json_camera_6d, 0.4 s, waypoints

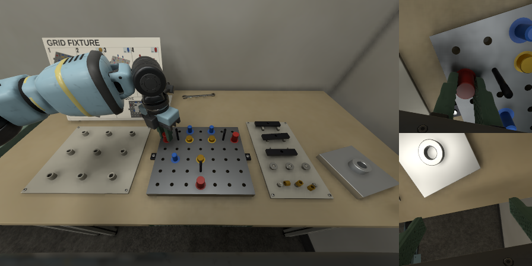R 522 86 257, -1 67 74, 100 0 1, 110. L -116 10 461, 0 67 74, 86 37 -34, 21. Base. Head 0 48. Camera 384, 0 -67 -74
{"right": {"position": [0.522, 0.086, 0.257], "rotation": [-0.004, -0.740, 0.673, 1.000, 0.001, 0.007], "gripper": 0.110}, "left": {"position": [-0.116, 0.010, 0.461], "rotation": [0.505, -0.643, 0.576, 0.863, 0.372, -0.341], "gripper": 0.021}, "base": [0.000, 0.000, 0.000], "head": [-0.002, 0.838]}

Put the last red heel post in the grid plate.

{"right": {"position": [0.543, 0.089, 0.254], "rotation": [0.064, -0.737, 0.673, 0.998, 0.052, -0.039], "gripper": 0.072}, "left": {"position": [-0.116, 0.002, 0.453], "rotation": [0.504, -0.643, 0.577, 0.863, 0.371, -0.341], "gripper": 0.036}, "base": [0.000, 0.000, 0.000], "head": [-0.005, 0.837]}
